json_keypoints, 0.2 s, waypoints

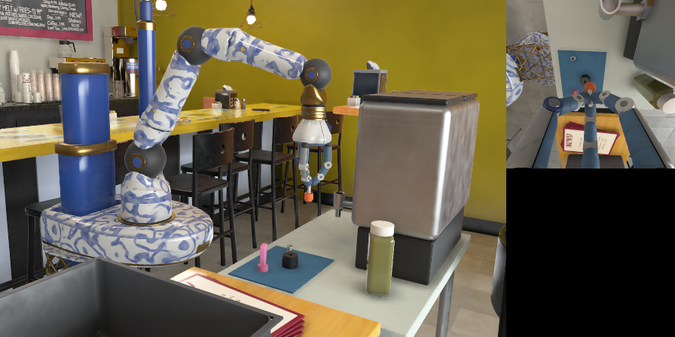R 521 65 945, 0 0 -100, 86 -52 0, 2, tips 0 -9 146, 8 4 146, -8 4 146. Base. Camera 962 -1025 1215, -47 86 -21, 87 49 2
{"arm": {"points": [521.5, 65.0, 1064.9, 511.7, 70.3, 944.9, 530.2, 59.0, 944.8], "thumb": [0.0, -9.4, 145.8], "index": [7.6, 3.9, 146.2], "middle": [-7.6, 3.9, 146.4]}, "base": [0.0, 0.0, 0.000]}

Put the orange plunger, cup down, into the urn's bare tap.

{"arm": {"points": [530.2, 100.9, 1080.6, 520.4, 104.1, 960.6, 539.0, 96.7, 960.6], "thumb": [0.0, 2.8, 138.8], "index": [-7.5, -4.9, 136.2], "middle": [8.7, -5.4, 135.3]}, "base": [0.0, -0.2, 0.000]}
